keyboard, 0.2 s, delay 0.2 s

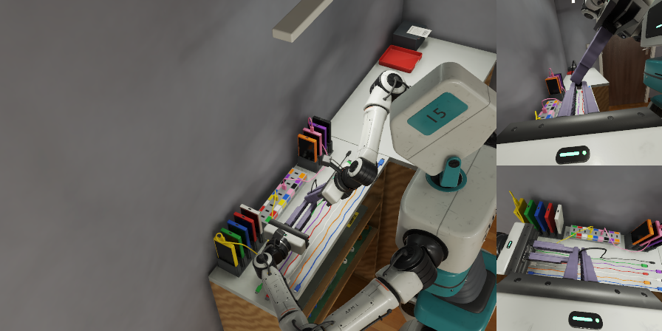R 51 1329 1109, -54 77 36, 55 0 83, 7. L 47 1355 1101, 55 1 83, 83 0 -55, 15. Base. Camera 1544, -8 72 69, 99 11 0

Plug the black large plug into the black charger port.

R> x7 L> z13
